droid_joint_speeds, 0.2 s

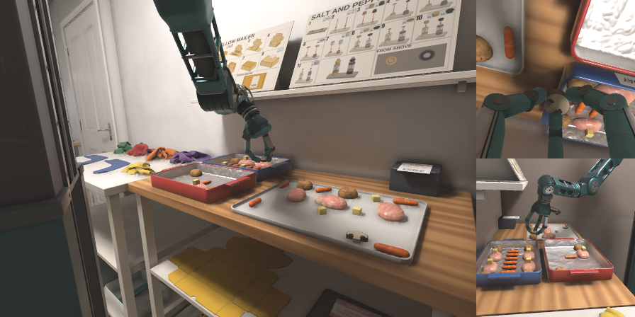R joints -52 41 57 -39 -113 -47, 474 353 97, 30 8 -95, -9 99 6, 28, tips 0 -22 152, 20 12 152, -19 11 153. Torso joints 777. Base. Camera -15 -389 270, 45 87 -19, 88 -46 -5

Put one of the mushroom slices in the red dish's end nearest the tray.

[-0.16, 0.47, -0.95, 0.46, 0.00, 1.65, 0.91, 0.000, 0.000, 0.000, 0.000, 0.000, 0.000, 0.005, 0.001, -0.001, 0.000, 0.000, 0.000, 0.00]
